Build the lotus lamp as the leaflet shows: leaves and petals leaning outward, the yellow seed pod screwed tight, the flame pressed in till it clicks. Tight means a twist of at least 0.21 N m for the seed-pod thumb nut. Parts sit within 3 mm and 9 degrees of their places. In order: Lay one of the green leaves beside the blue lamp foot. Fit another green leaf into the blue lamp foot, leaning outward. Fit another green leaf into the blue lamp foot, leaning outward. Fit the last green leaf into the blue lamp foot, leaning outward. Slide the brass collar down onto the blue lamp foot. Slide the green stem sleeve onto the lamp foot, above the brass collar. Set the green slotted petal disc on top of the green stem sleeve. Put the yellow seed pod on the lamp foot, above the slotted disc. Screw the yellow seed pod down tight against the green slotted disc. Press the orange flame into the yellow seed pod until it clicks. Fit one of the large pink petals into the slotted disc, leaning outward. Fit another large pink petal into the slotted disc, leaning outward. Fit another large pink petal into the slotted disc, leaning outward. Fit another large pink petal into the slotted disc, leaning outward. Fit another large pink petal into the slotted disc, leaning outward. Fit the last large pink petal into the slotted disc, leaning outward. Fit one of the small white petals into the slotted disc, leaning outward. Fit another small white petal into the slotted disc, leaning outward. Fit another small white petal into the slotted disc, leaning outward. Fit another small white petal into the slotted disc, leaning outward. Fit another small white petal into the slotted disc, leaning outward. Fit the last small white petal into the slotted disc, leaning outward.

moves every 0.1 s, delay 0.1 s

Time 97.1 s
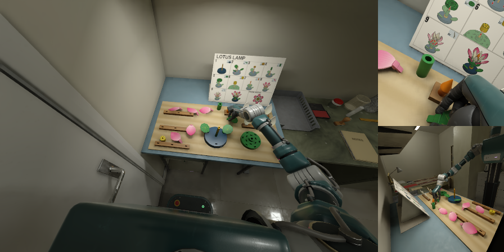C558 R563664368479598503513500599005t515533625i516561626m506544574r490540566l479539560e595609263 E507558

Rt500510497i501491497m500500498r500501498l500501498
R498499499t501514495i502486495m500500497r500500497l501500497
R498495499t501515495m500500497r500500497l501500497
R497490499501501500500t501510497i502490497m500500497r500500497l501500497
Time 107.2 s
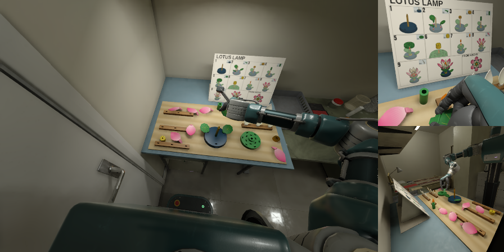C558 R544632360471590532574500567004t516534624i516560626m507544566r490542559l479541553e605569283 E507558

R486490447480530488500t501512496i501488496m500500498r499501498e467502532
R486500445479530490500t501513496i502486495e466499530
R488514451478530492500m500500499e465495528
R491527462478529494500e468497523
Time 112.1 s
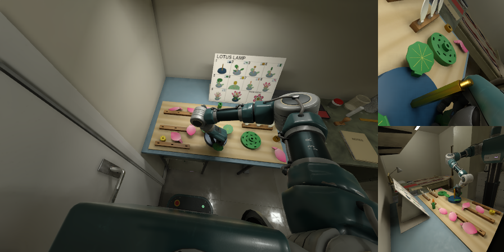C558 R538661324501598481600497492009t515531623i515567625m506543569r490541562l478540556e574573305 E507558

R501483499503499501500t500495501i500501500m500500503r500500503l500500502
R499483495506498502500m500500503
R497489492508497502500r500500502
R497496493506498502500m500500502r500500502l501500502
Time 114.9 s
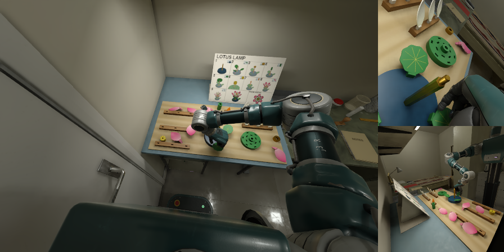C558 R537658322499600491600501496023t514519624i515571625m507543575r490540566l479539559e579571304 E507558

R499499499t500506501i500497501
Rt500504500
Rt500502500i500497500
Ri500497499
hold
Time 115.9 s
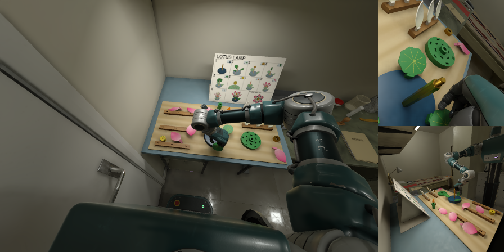C558 R537655322498600491600501496023t515520624i515573625m507543575r490540566l479539559e580569303 E507558

R525478504489495518500
R538486505485493527500
R550495505486490534500e557490448
R555501505489489538500
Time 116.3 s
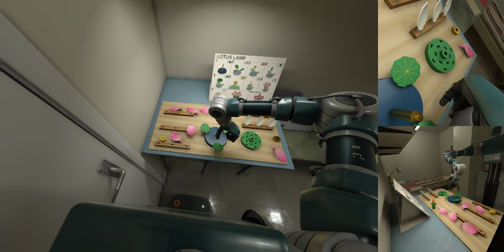C558 R546646323475594476597525500032t515515624i515579625m507543575r490540566l479539559e597562293 E507558

R557503505497488539500
R559503504505488538500
R562502503514488533500
R565501503523489527500
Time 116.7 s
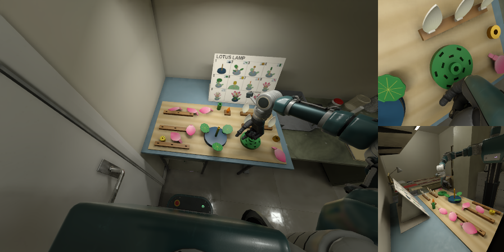C558 R569646326435566462567573512032t515514624i515579625m507543575r490540566l479539559e614563269 E507558

R566500502531489517500
R565499501537490506500
R562499501539490494500
R560500501539490483500
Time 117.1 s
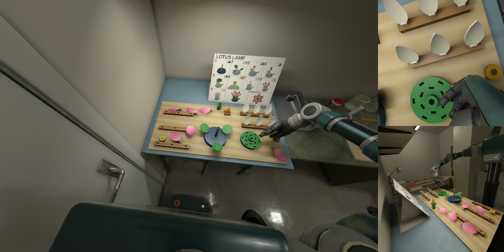C558 R596646328423559476541574553032t515514624i515579625m507543575r490540566l479539559e621565249 E507558

R554504501536490475500
R547509501531490470500
R535514501523492472500
R522519500515495478500
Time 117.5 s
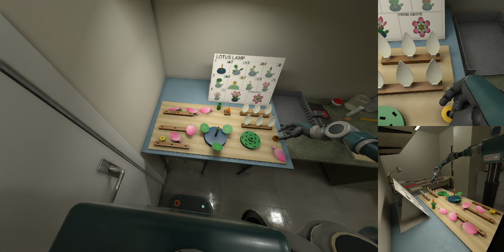C558 R622649330448586505546523586032t515514624i515579625m507543575r490540566l479539559e624562236 E507558

R510519500508497487500
R501515500504498494500
R497508500
R496503499
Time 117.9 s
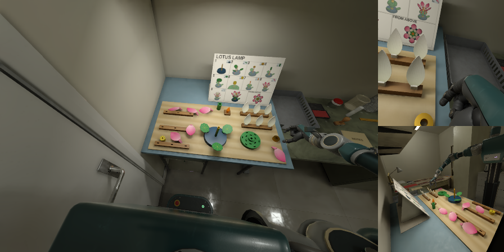C558 R631656331467593516543500590032t515514624i515579625m507543575r490540566l479539559e624564235 E507558

R496500499
hold
hold
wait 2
R496498500
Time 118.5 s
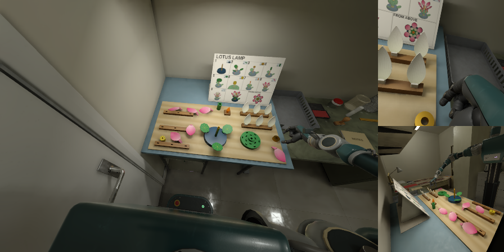C558 R631657331468593516543499590032t515514624i515579625m507543575r490540566l479539559e624564235 E507558

R495497500
hold
hold
hold
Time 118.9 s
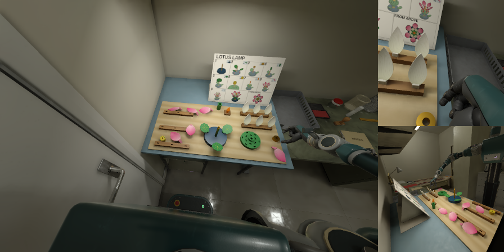C558 R630657331467593516543499590032t515514624i515579625m507543575r490540566l479539559e624564235 E507558

R496503500500502500500e500500506
R495508500500503500500
R493512502500503500500
R491515502500503500500
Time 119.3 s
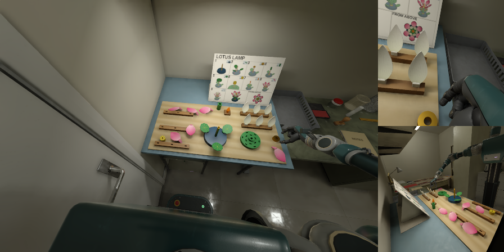C558 R629659331468593517546500589032t515514624i515579625m507543575r490540566l479539559e624564237 E507558

R491513502500502500500
R493510501
R495506500
R495503500
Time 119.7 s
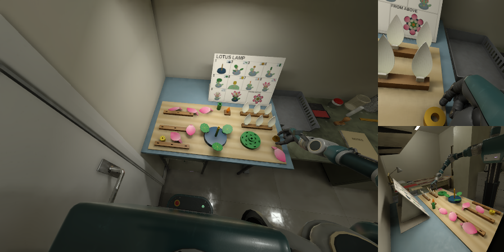C558 R627665332468593517548500588032t515514624i515579625m507543575r490540566l479539559e623566240 E507558

hold
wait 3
Rt500503500i500497500
Rt500506500i500495500
hold
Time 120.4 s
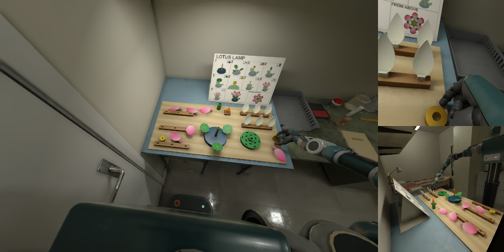C558 R627666332468593518548500588031t515515624i515579625m507543575r490540566l479539559e623567241 E507558

Rt500504500i500496500
Rt500504500i500496500
Ri500496500
Rt500504500i500496500
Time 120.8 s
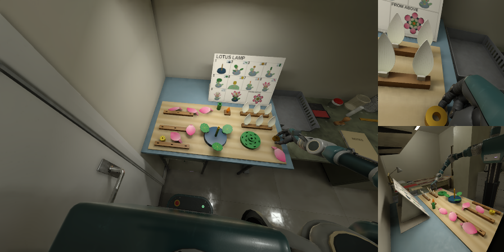C558 R627666332468593518548500588022t515521624i515573625m507543575r490540566l479539559e623567241 E507558

Rt500504500i500499500
Rt500504500i500501500
Rt500501500
Rt501506499i501492499m500500499
Rt501513497i502485497m500500497r500500497l500500497
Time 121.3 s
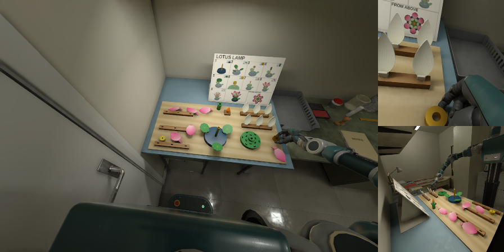C558 R627666332468593518548500588017t515525624i515571625m507543574r490540566l479539559e623567241 E507558

Rt502519495i503480495
Rm500500497r500500497
Rt502520494i502481495m500500497r500500497l501501498
Rm500500497l501501498
Rm500500497r500500497l501501498
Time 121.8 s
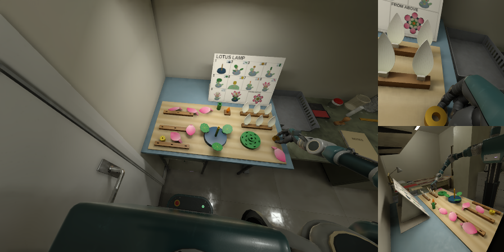C558 R627666332468593518548500588015t515527624i516569625m507543570r490540562l479540556e623567241 E507558

Rm500500497r500500497l500500498
R496494500
R495488500m500500497r500501497l500500498
R488480500500498500500
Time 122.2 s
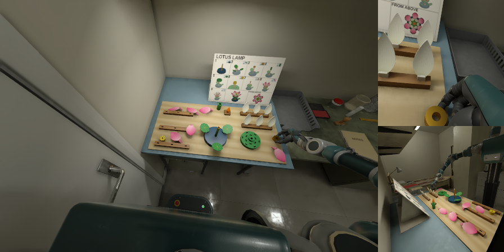C558 R627666333468593517548500588015t515527624i515570625m507543567r490540559l479540553e623567241 E507558

R479475500500494500500
R465473501500490500500i503480494m500501498r500501499l500501499e502489492
R452474502500486500500e502489496
R444475503500484500500
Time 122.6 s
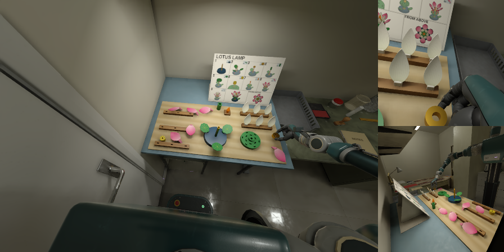C558 R619657333466593515540500592015t515527624i515570625m507544564r490541557l479541552e624562238 E507558

R440477503500482500500m500501499r499502499
R438477502500481500500
R438477502500481500500
R439477502500482500500
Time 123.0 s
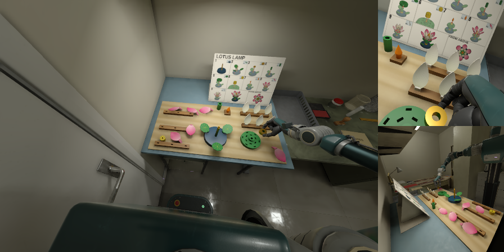C558 R596647334464593506516500599015t515527624i515569625m507545562r490543556l478542551e624559238 E507558

R439478502500482501500
R439478503500482501500
R440477503500481501500e496498525
R441478502500482500500
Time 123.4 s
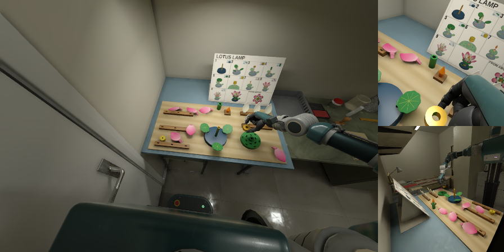C558 R571637335463593496489500599015t515527624i515569625m507545562r490543556l478542551e623560244 E507558

R442478502500483500500
R447483501500484500500
R455489501500486500500
R468499500500490501500
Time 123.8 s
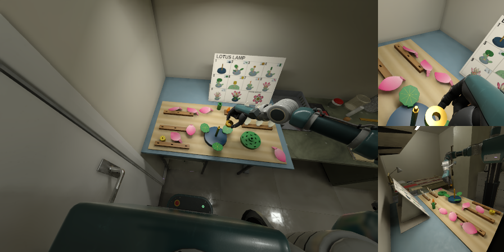C558 R547629335466593487463500593015t515527624i515569625m507545562r490543556l478542551e620560257 E507558

R481507500500494501500
R491511499
R497510499
R499506499
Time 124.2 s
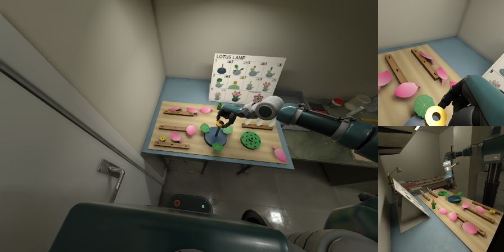C558 R538631335467593483454500589015t516527624i515569625m507545562r490543556l478542551e618562263 E507558

hold
R498499499
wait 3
R500500499
hold
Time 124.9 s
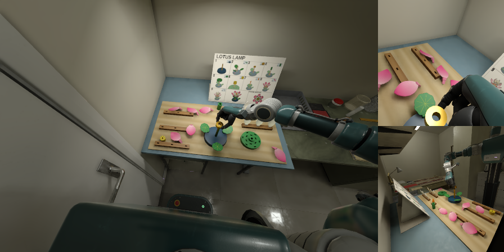C558 R538633335467593483454500589015t516527624i515569625m507545562r490543556l478542551e617562264 E507558

R500500499
hold
hold
hold
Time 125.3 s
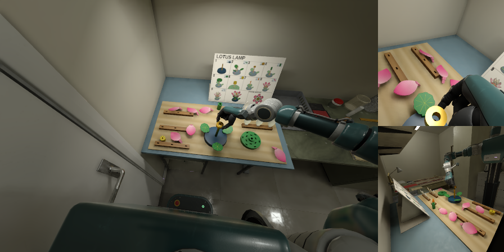C558 R538633335467593483454500589015t515527624i515569625m507545562r490543556l478542551e617562264 E507558

R499500498501500500500
R500501499
R500504499
R499506499
R499508499
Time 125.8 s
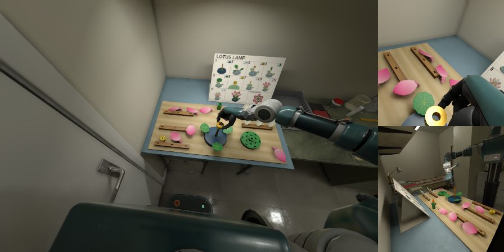C558 R539634336467593484454499589015t516527624i515569625m507545562r490543556l478542551e618563263 E507558

R499508499
R499508499
R498507499
hold
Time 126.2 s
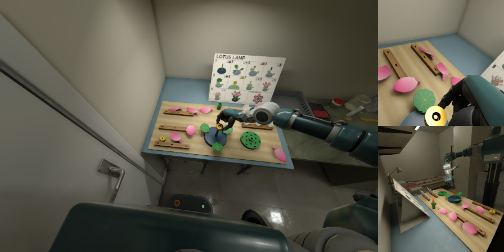C558 R539637335467593484454499589015t516527624i515569625m507545562r490543556l478542551e617564264 E507558

hold
R499499499
hold
R499500499
R499505499t501519495e499500502
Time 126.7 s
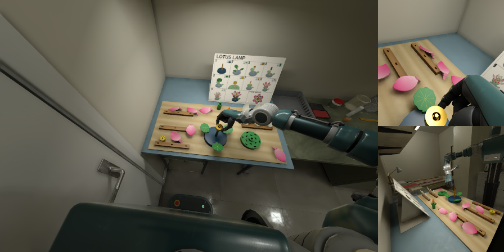C558 R539639335467593484454499589015t516527624i515569625m507545562r490543556l478542551e617565264 E507558

R499512499e498501504
R499521499
R499528499
R499531499
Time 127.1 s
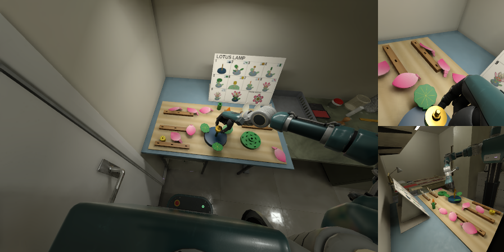C558 R539644336466593484454499589016t515527624i515569625m507545562r490543556l478542551e616566266 E507558

R499531499
R499527499500500500500
R499520499
R499511499
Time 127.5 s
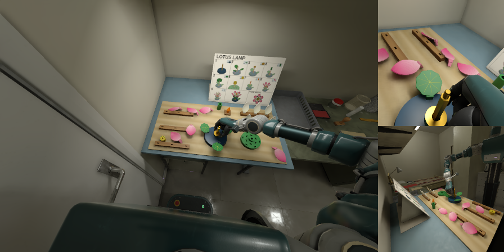C558 R539657336466593483454499589016t515527624i515569625m507545562r490543556l478542551e613572268 E507558

R499505499
hold
R499500499
hold
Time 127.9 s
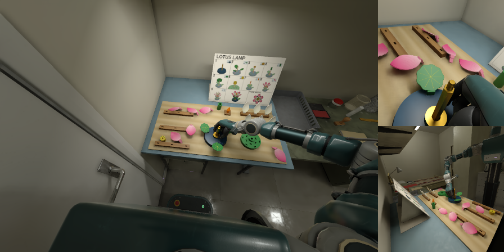C558 R539661336466593484454499589016t515527624i515569625m507545562r490543556l478542551e613574269 E507558

hold
Rt500510498i501490498
Rt499500500i500499500
Rt500499500i500501500
Rt500499500i500501500
Rt500498500i500502500
Rt500497500i500502500
Rt499493500i500505500m500499504r500498504l500498502
Rt499492500i500503500m500498507r500499503l501497503
Rt499493500i500501500m500499508r500498507l501498505
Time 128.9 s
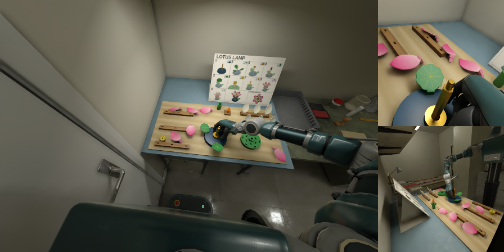C558 R539661336466593484454499589024t516521624i515575626m507544565r490542558l478540552e613574269 E507558

Rt499495500i500499500m500500506r500500504
Rm500500505r500500504l500500503
Rr500500502
R499497499t499499500r500500502l500500502
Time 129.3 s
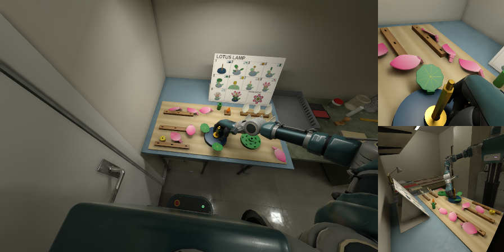C558 R539661336466593484454499589028t515516624i515575626m507543573r490541563l478539557e613574269 E507558

R500493499
R501487504501501500500t500502500r500500501l501500502
R503482512501502499500r500499501
R506480525501504498500t501503500e498490509
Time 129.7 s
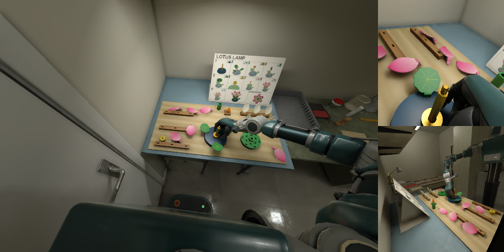C558 R540657337466593484455499589028t515517624i515575626m507543574r490541565l479539559e613573268 E507558

R509482538501507498500t500502500r500499501e493491517
R510486548501510497500t500501500
R511488554501511496500
R512489557501511496500
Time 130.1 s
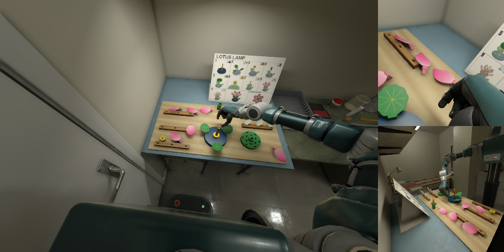C558 R544650355468594489465499594026t515519624i515575626m507543574r490540566l479539560e610570274 E507558

R512489557501511496500e477499530
R511490554501510495500e475499529
R510492549501510495500e474500527
R508497540501508496500e475503523
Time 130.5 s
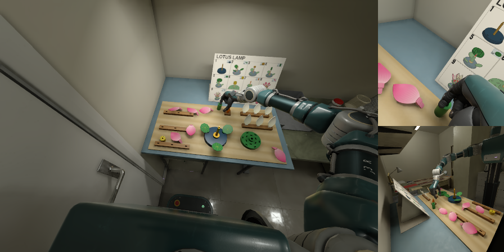C558 R550646379473596494480500598026t515519624i515575626m507543574r490540566l479539560e601569286 E507558

R506501529501506497500e478505519
R503504517501504498500
R501505506
R500504501
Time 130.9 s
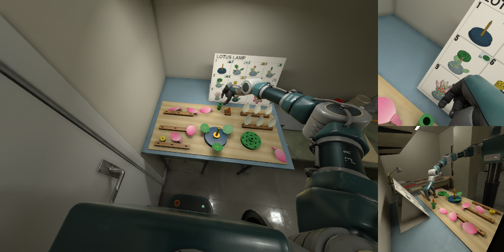C558 R553647390475597497488500599026t515519624i515575626m507543574r490540566l479539560e592571294 E507558

hold
hold
R498500498
hold
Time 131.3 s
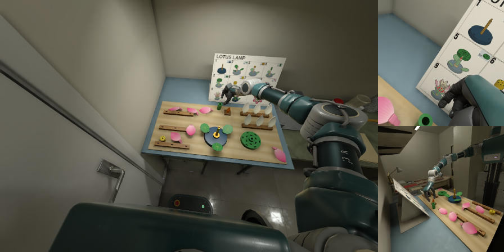C558 R553648391475597497488500599026t515519624i515575626m507543574r490540566l479539560e592572295 E507558

R498502498
R496506498
R494511498
R494515498
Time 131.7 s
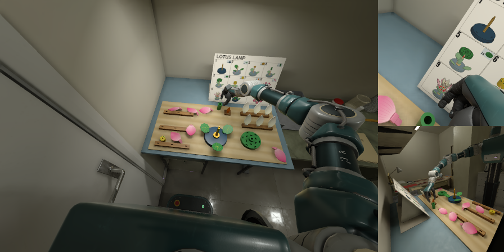C558 R552650391475597497488500599026t515519624i515575626m507543574r490540566l479539560e591572295 E507558

R494515497
R495514497
R496509498
R497506498
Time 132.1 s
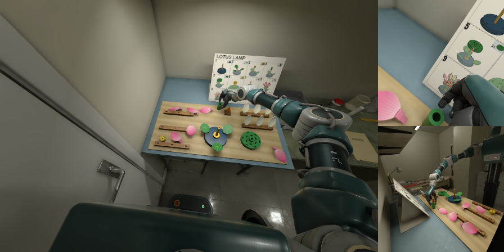C558 R551657390475597497488500599026t515519624i515575626m507543574r490540566l479539560e589576295 E507558

hold
R499500499
R499499499
hold
hold
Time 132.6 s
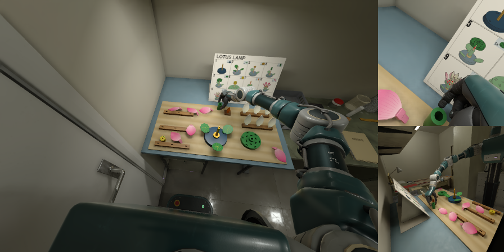C558 R550658390475597497488500599026t515519624i515575626m507543574r490540566l479539560e588578295 E507558

Rt500505500i500495500
hold
Rt500505500i500494500
Rt500504500i500494500
Rt500504500i500494500
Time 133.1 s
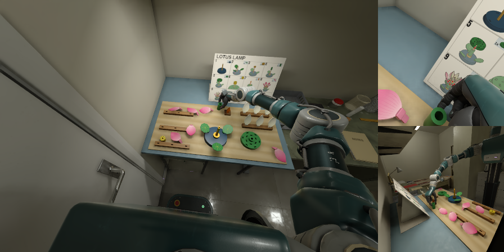C558 R550658390475597497488500599018t515524625i515569626m507543574r490540566l479539560e588578295 E507558

Rt500505500i500494500
Rt500505500i500494500
Rt500504499i500495499
Rt501511497i502487496m500500498r500500498l500501498
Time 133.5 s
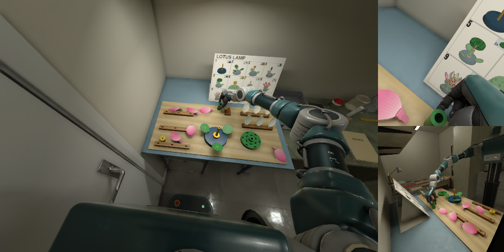C558 R550658390475597497488500599012t515527625i515565626m507543574r490540566l479539560e588578295 E507558

Rt501518494i503481493m500500497r500500497l501500497
Rt501520494i503480493m500500497r500500497l501500497
Rt501521493i503480492m500500497r500500497l501500497
Rm500500497r500500497
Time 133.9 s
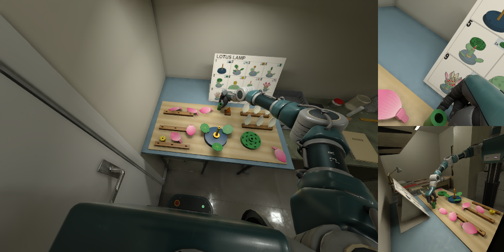C558 R550658390475597497488500599010t515528624i515563625m507544571r490540563l479539557e588578295 E507558

R498499498501500500500m500500497r500500497l500500498
Rm500500497r500500497l500500498
hold
R498496499t501520494m500500497r500501497l500501498
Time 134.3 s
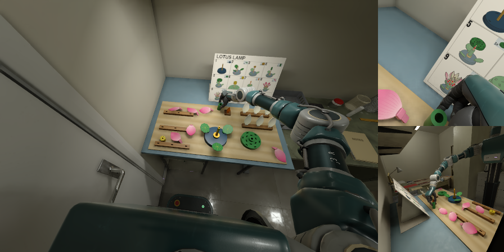C558 R550658390475597498488499599010t516528624i515563625m507544567r490540559l479539554e588578295 E507558

R498492499
R498485495m500500497
R497477488500498500500m499501498r500501499l500501499e514481495
R494471477500496500500e521476491
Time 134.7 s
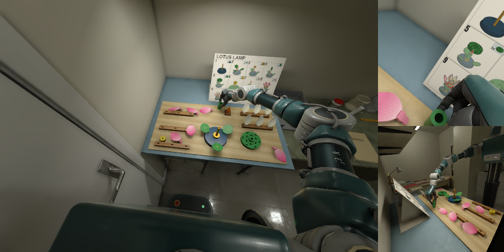C558 R550654389475597498487499599010t516528624i515563625m507544564r490541557l479540552e590576295 E507558

R491468465500494500500
R489468455500492500500r499501499l500501499
R488468450499491500500
R487468448499490500500
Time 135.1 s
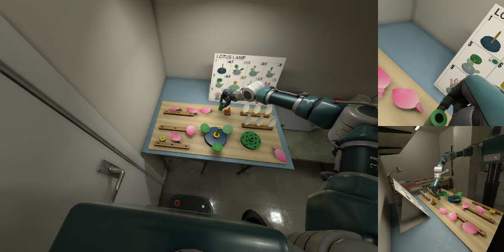C558 R547641374476597496478499598010t515528624i515562625m506545563r490542556l478542551e601564287 E507558

R486469448499490500500e523481472
R486469449499490500500
R487470449499490500500
R489474453499490500500
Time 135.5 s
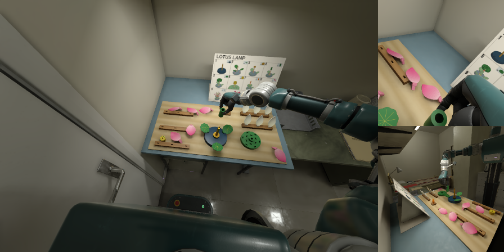C558 R542628352477597492465499594010t514528624i515562625m506545563r490542556l478542551e612557275 E507558

R490480459499492500500
R491490469499494500500
R494502479499496500500
R496509489499497500500
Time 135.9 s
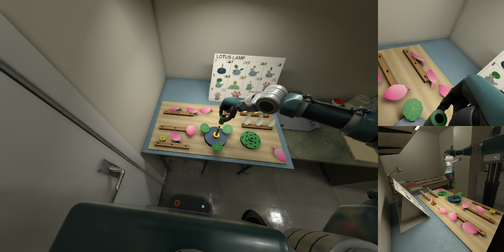C558 R539621337478597489455499589010t514528624i515562625m506545563r490542556l478542551e617554265 E507558

R498511495
R498508498
hold
hold
